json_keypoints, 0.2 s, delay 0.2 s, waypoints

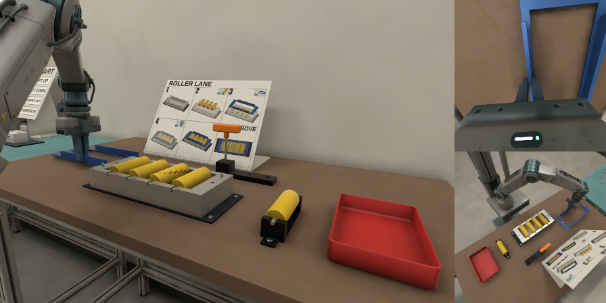R 540 357 26, -1 0 -100, 100 -8 -1, 8. Base. Camera -3 -352 239, 90 38 -24, 39 -92 2
{"arm": {"points": [541.0, 357.2, 146.0, 525.7, 358.4, 26.2, 553.3, 356.3, 25.8]}, "base": [0.0, 0.0, 0.000]}

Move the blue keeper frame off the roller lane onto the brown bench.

{"arm": {"points": [540.0, 356.9, 140.1, 529.4, 358.4, 20.2, 549.3, 357.0, 20.0]}}
